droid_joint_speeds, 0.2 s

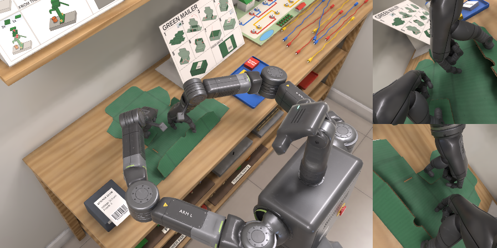R joints 92 20 -78 85 70 -86 44, 548 -31 851, -31 -10 -94, 89 31 -33, 51, tips 16 -1 124, 14 86 126, 6 44 68, -10 41 61, -21 40 55. L joints 96 23 -90 63 108 -52 -30, 644 46 840, 1 -5 -100, -44 89 -5, 31, tips 15 -14 108, 16 -77 108, 6 -43 74, -10 -40 66, -21 -39 60. Torso joints 184. Base. Camera -11 593 2018, 39 -45 -81, -74 -67 2

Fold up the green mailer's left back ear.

[0.00, 0.00, 0.00, 0.00, 0.00, 0.00, 0.00, 0.63, 0.001, -0.011, -0.001, 0.005, 0.008, -0.001, 0.000, 0.000, 0.000, 0.001, -0.001, -0.005, -0.003, 0.001, -0.008, -0.04, -0.05, -0.02, -0.05, 0.00, 0.05, -0.02, 0.69, 0.000, 0.000, 0.000, 0.000, 0.000, 0.000, 0.000, 0.000, 0.000, 0.000, 0.000, 0.000, 0.000, 0.000, 0.000, 0.000, 0.000, 0.000, 0.00]
